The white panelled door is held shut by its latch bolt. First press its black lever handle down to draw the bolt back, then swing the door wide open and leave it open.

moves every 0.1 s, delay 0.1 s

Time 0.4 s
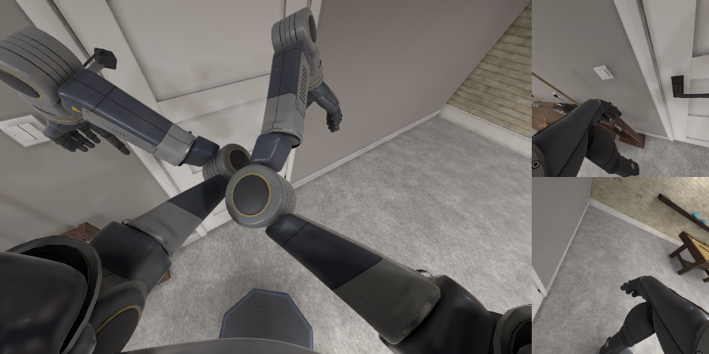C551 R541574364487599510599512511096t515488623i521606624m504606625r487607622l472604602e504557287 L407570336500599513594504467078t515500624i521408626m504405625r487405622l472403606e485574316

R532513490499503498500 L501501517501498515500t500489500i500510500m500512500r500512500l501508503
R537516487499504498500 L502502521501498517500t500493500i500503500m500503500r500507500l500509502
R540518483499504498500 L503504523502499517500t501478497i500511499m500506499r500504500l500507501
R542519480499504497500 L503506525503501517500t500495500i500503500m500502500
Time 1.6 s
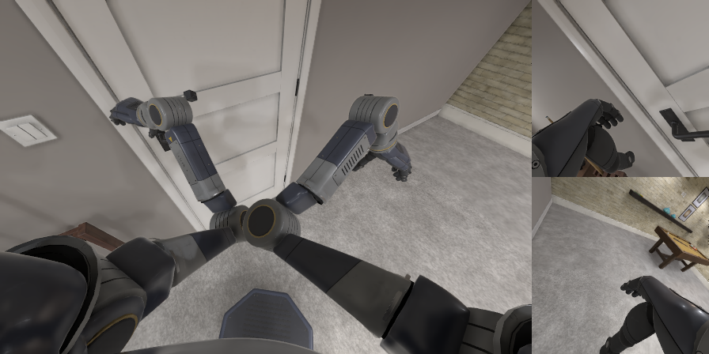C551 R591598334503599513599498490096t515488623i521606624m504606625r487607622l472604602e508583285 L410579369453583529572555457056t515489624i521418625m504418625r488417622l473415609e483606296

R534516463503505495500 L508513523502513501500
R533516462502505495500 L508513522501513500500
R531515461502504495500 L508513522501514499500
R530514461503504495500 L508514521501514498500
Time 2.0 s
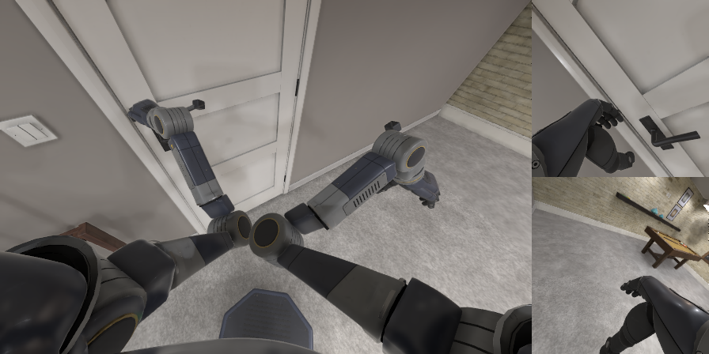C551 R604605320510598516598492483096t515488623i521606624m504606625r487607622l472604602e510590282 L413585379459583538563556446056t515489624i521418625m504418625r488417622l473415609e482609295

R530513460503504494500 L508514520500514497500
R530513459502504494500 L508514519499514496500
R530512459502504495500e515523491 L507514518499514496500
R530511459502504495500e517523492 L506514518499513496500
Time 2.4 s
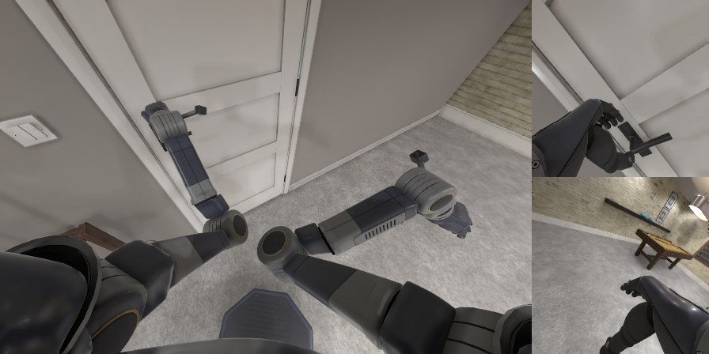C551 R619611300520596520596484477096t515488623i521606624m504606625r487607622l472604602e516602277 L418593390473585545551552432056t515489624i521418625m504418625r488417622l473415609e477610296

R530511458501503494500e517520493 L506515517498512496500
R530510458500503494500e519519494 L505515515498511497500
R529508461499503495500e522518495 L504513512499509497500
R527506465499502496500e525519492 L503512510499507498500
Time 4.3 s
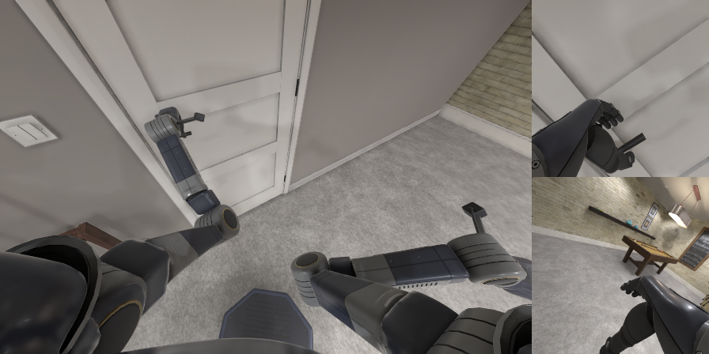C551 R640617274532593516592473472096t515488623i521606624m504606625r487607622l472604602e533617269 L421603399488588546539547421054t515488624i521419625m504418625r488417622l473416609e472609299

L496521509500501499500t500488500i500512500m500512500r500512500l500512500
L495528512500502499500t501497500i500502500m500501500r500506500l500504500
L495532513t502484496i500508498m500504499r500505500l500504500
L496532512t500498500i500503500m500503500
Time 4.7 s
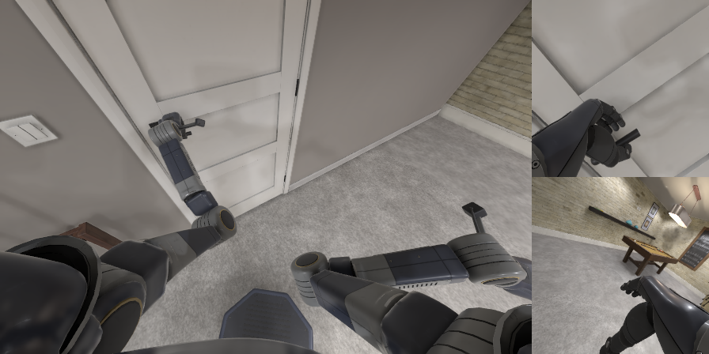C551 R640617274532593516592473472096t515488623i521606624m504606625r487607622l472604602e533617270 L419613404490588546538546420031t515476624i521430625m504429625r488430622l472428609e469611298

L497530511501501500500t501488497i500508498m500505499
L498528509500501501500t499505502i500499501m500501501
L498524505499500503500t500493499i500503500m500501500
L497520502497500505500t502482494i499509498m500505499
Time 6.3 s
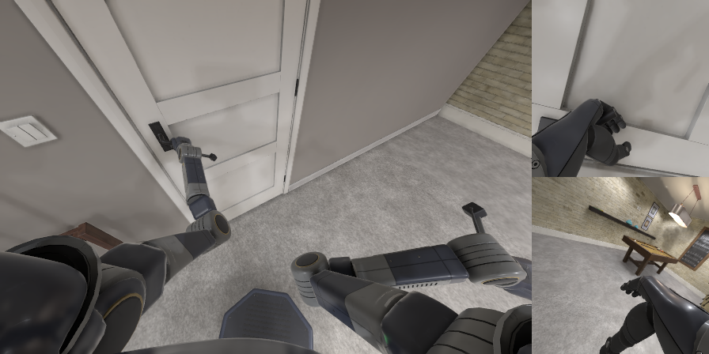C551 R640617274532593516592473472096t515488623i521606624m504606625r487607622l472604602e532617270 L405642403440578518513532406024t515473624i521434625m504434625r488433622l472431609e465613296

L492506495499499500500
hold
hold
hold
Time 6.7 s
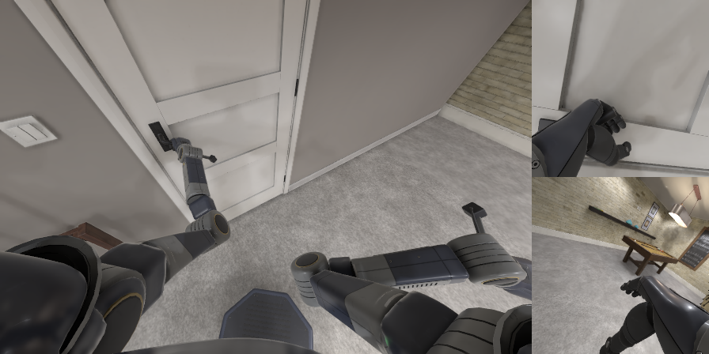C551 R640617274532593517592473472096t515488623i521606624m504606625r487607622l472604602e532617270 L404642402437576516512529405024t515473624i521434625m504433626r488433622l472431609e465613297

L496506492501498498500
L500506486501497498500m500497500
L507506477501496498500m500498500
L514506469502494497500
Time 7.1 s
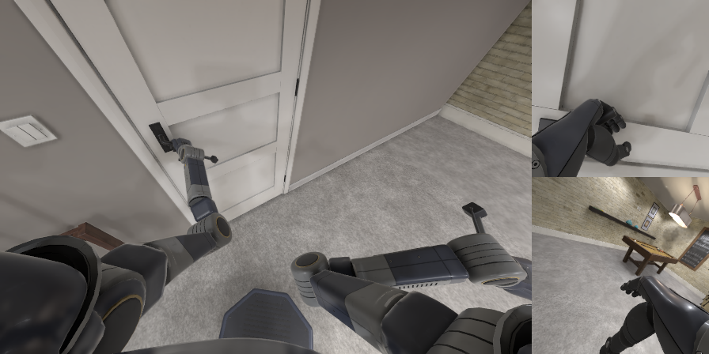C551 R640617274532593516592473472096t515488623i521606624m504606625r487607622l472604602e533617269 L407642398437576514515529405025t515473624i521434625m504432625r488433622l472431609e467615292

L523503467505493494500m500499500
L529499469508493490500m500499500
L531494476511493487500e513510474
L530491483512493485500m500499500
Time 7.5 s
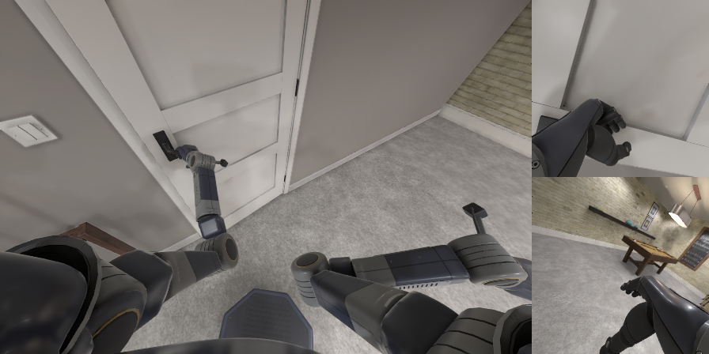C551 R640617274532593516592473472096t515488623i521606624m504606625r487607622l472604602e533618270 L421640387445582515527535410025t515473624i521434625m504433625r488433622l472431609e473621281

R499499500 L527489487512494484500
L526488488513495484500
L526487488513495485500
L526486488513495486500
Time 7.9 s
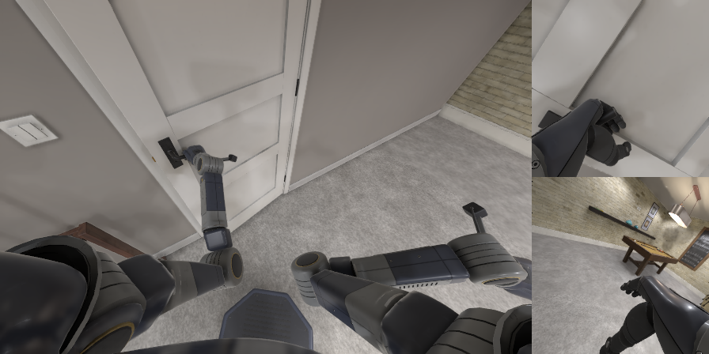C551 R640617274532593516592473472096t515488623i521606624m504606625r487607622l472604602e533617270 L434635383463589527543542420025t515473624i521434625m504432625r488433622l472431609e476623273

L524486488512496488500
L522487488510496490500m500500501
L519489489508496492500
L516492490506496494500
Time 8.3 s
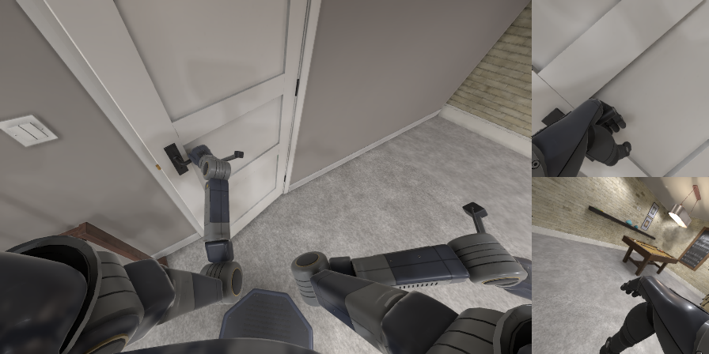C551 R640617274532593516592473472096t515488623i521606624m504606625r487607622l472604602e533617270 L443630379474589537553546429025t515473624i521434625m504432626r488433622l472431609e476625268

L511495492504497496500
L507497494m500501499
L503498497
hold
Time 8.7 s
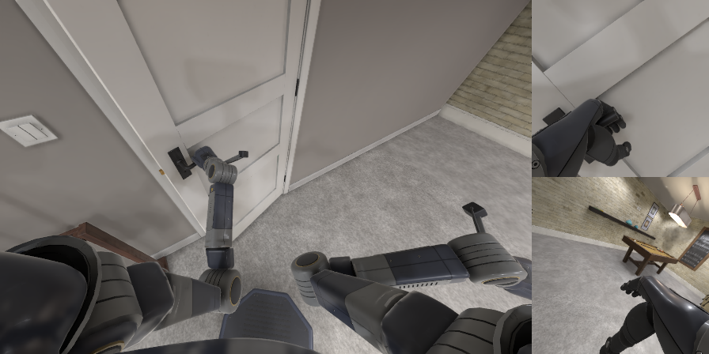C551 R640617274532593516592473472096t515488623i521606624m504606625r487607622l472604602e533617270 L448628377477588541558546433024t515473624i521434625m504434625r488433622l472431609e476626264

Lm500499500
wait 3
L499500499
Lm500499501
hold
Lm500499500
Lm500499500
hold
L500497498t500508500i500491500m500490500r500492500l500492500
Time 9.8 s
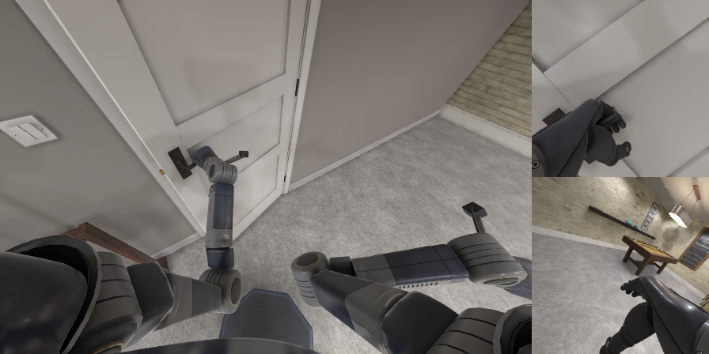C551 R640617274532593516592473472096t515488623i521606624m504606625r487607622l472604602e533617270 L447628377477588541557546433025t515473624i521434625m504433625r488433622l472431609e476626265

L500491496t500515500i500485500m500481499r500485500l500485500
L502479493501500499500t500513500m500481499r500488500l500487500
L503466489m500482500r500493500
L503458484501502499500m500492500e512495505
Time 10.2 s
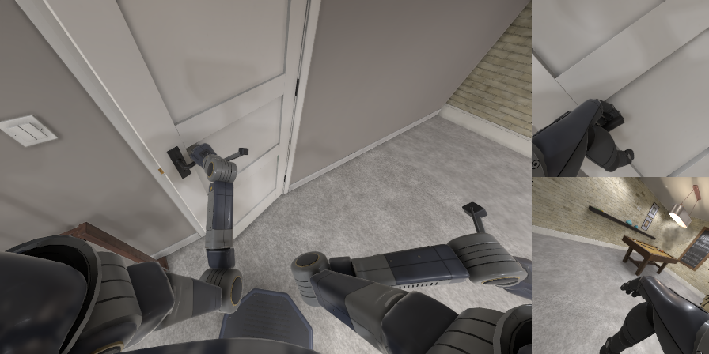C551 R640617274532593516592473472096t515488623i521606624m504606625r487607622l472604602e533617270 L449620374477588542558547433055t515487624i521419625m504414625r487419622l472416609e477625265

L501455478501506500500m500503501
L496461475501510500500m500507501
L489470474502515501500
L481477473502518501500m500503500
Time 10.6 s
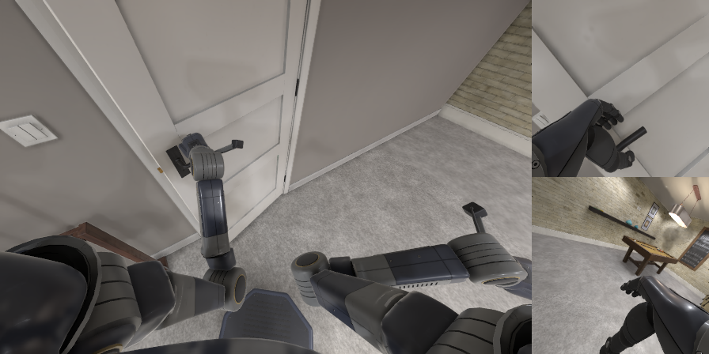C551 R640617274532593516592473472096t515488623i521606624m504606625r487607622l472604602e533617270 L447603364483587546547548426055t515488624i521419625m504417626r487419622l472416609e476625265

L477479472503518501500
L473481469504517501500
L469483464503516501500
L465485462503513502500
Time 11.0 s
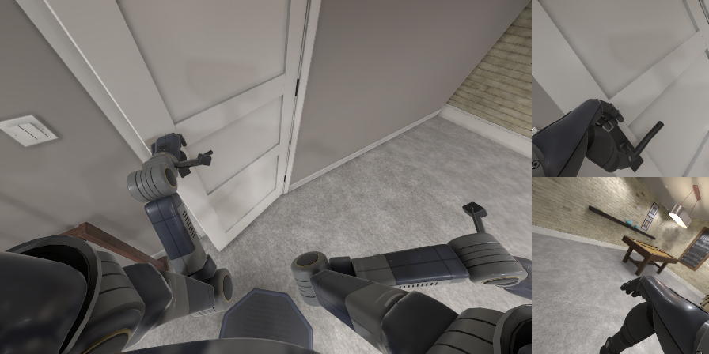C551 R640617274532593516592473472096t515488623i521606624m504606625r487607622l472604602e533617270 L435594351495585553526552419054t515488624i521419625m504418625r488418622l472416609e469627265

L462489464504510502500
L458494471503510502500
L453497481504511502500
L449500495504514501500e471480556
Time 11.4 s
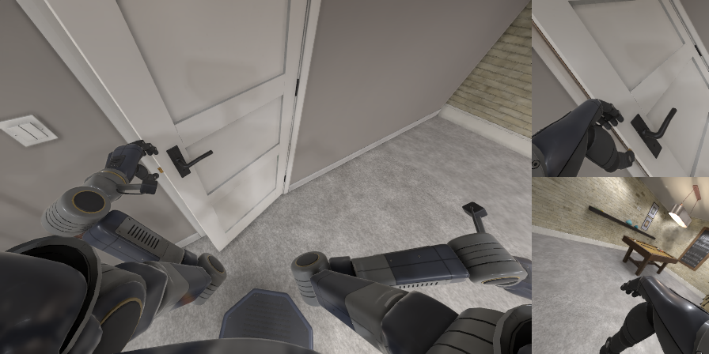C551 R640617274532593517592473472096t515488623i521606624m504606625r487607622l472604602e533617270 L417591339501581558511558419054t515488624i521419625m504418625r488418622l472416609e461625277

L448502509504517501500e460473556
L452500520503518501500e453472544
L460499528501518502500e450476526
L471497535499518503500e457477519
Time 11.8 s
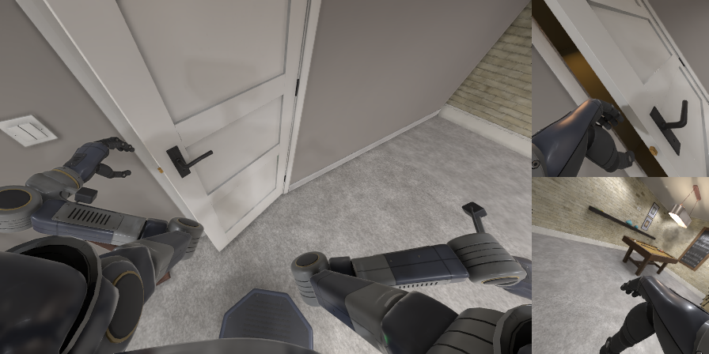C551 R640617274532593516592473472096t515488623i521606624m504606625r487607622l472604602e533617270 L397592347516579559488561422054t515488624i521419625m504418625r488418622l472416609e442614296

L485495541498517503500
L498494544498517503500
L508496544499517503500
L515499540500517501500
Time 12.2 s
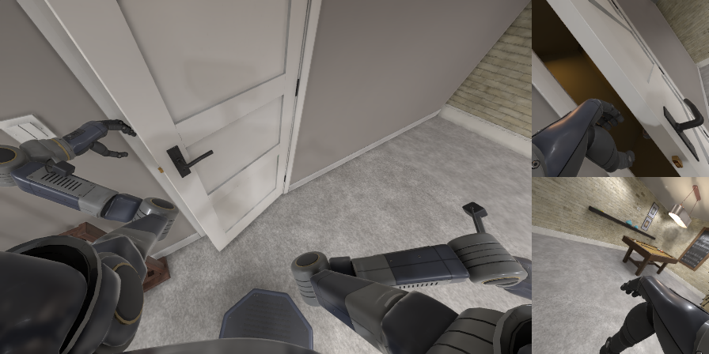C551 R640617274532593516592473472096t515488623i521606624m504606625r487607622l472604602e534617270 L395590365528581551464558427054t515488624i521419625m504418625r488418622l472416609e430602304

L520501536501518498500
L523503533502518497500
L525504531502517496500
L528504527502517496500
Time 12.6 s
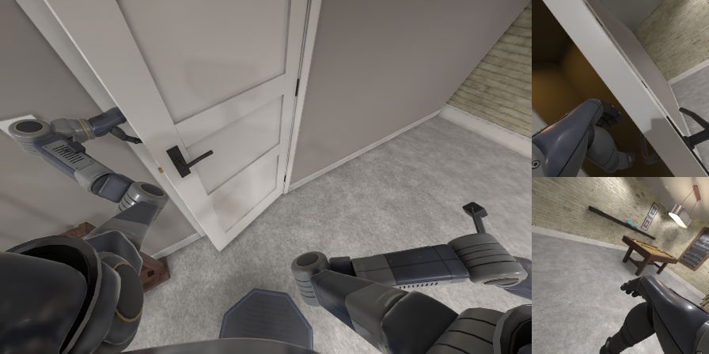C551 R640616274532593516592473472096t515488623i521606624m504606625r487607622l472604602e534617270 L405591380545579542448561441054t515488624i521419625m504418625r488418622l472416609e426593309

L532504522502516496500
L530503515501512497500
L523502507500507498500
L513501501500503499500
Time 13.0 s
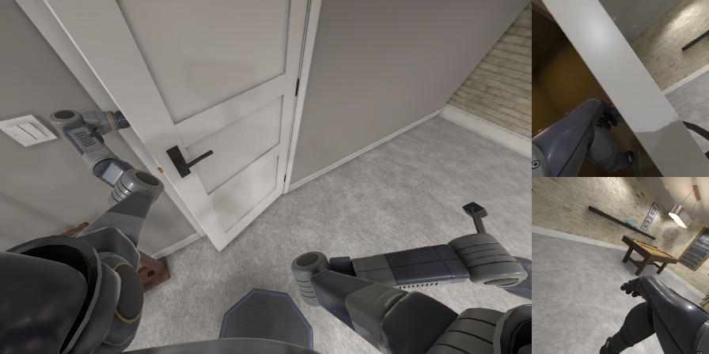C551 R640617274532593516592473472096t515488623i521606624m504606625r487607622l472604602e533617269 L417592387556576534441565452054t515488624i521419625m504418625r488418622l472416609e426588312

L506500499
hold
hold
hold
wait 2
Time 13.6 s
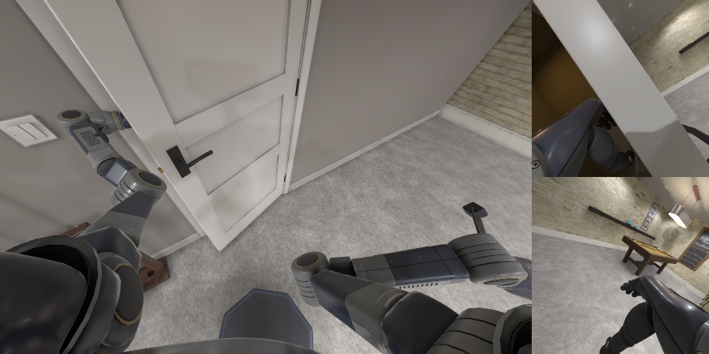C551 R640617274532593516592473472096t515488623i521606624m504606625r487607622l472604602e533617269 L418593387556576533441565452054t515488624i521419625m504418625r488418622l472416609e427588312

L502498498
hold
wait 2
L505499498501501499500
L510499498
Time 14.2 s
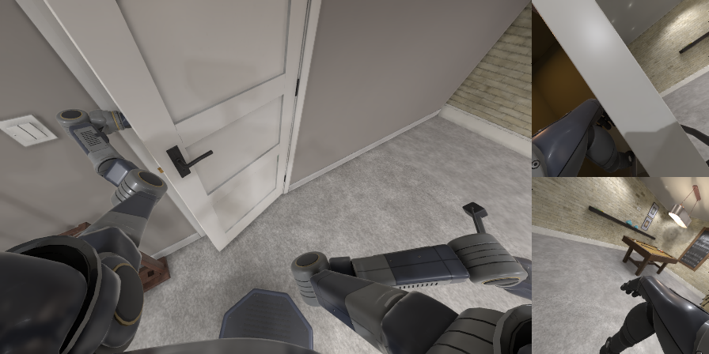C551 R640617274532593516592473472096t515488623i521606624m504606625r487607622l472604602e533617270 L419592387556576534441565453054t515488624i521419625m504418625r488418622l472416609e427588312

L516500495
L520499490501499500500
L523499482502497500500
L529500476503496500500
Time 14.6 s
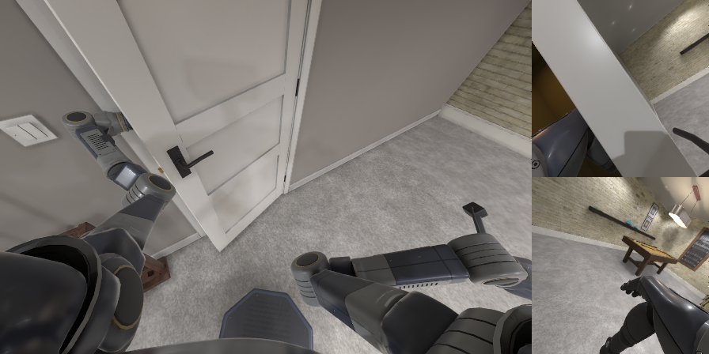C551 R640616274532593516592473472096t515488623i521606624m504606625r487607622l472604602e534617269 L425592385557574536442567453053t515488624i520421625m504418625r488418622l472416609e436596310

L536500470503495501500i501497500
L542500467503496502500i501496500e530539470
L546500466502497502500i502495500e524539463
L548500467502499501500i502495500
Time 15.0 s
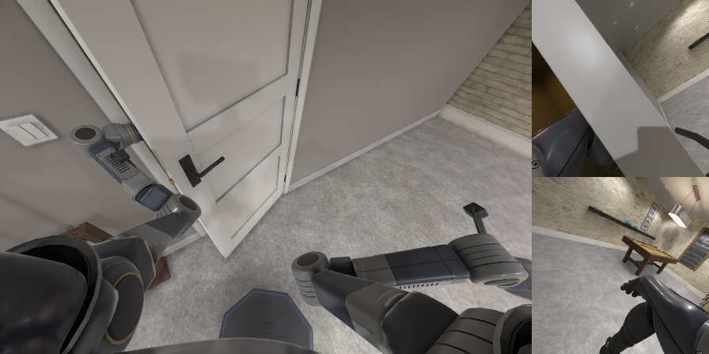C551 R640617274532593516592473472096t515488623i521606624m504606625r487607622l472604602e534618270 L439593372552573544445568451053t515488624i520421625m504418625r488418622l472416609e449613298

L548499468501501501500i501495500
L548499470500502502500
L548499473500503502500
L548499474499504502500
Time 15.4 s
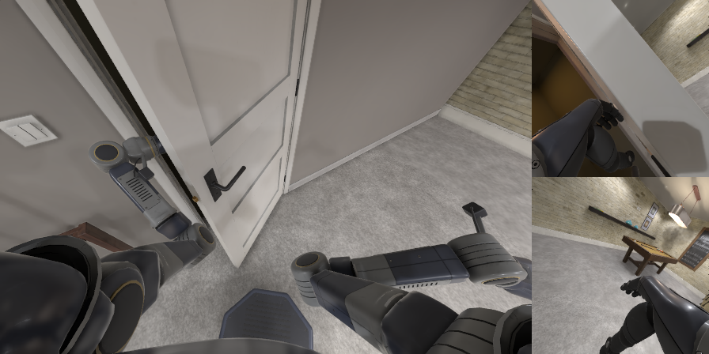C551 R640617274532593516592473472096t515488623i521606624m504606625r487607622l472604602e533617270 L459593359551574544443567452055t515488624i521417625m504418625r488418622l472416609e458622284

L549499476498506503500i501499501
L550499479498507503500i501499501
L551499482497508503500i501500501
L552499484497508503500
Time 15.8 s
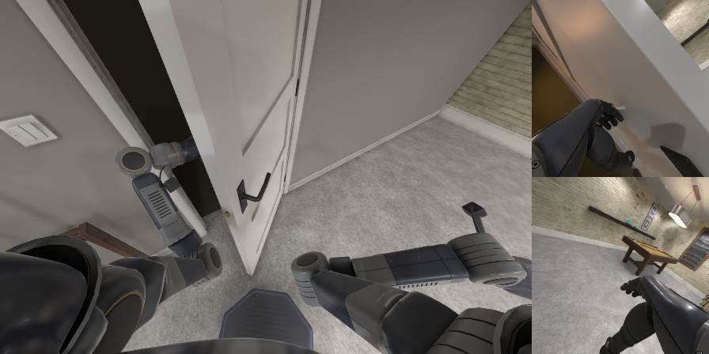C551 R640617274532593516592473472096t515488623i521606624m504606625r487607622l472604602e533617270 L481592349551577538437563456055t515488624i522417626m504418625r488418622l472416609e462625276

L552499486497509503500
L552499488497509503500i500500499
L552499490497509503500
L552499492497509503500e517493509
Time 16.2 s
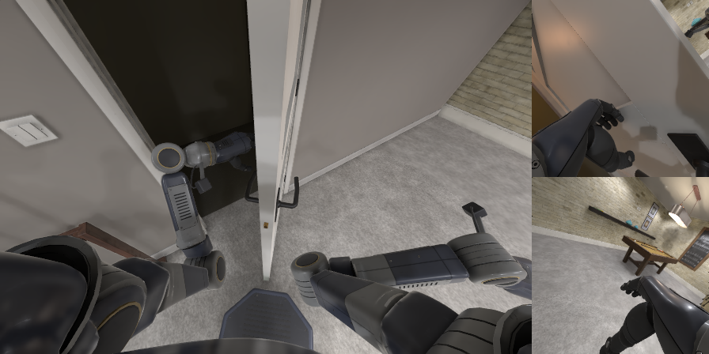C551 R640617274532593516592473472096t515488623i521606624m504606625r487607622l472604602e533617270 L504592343551581527428558462054t515488624i521419626m504418625r488418622l472416609e466625276

L553499495497509503500e519491512
L554499497497509503500i500499500e518490513
L554499500497509503500
L553499501498508503500i500498500
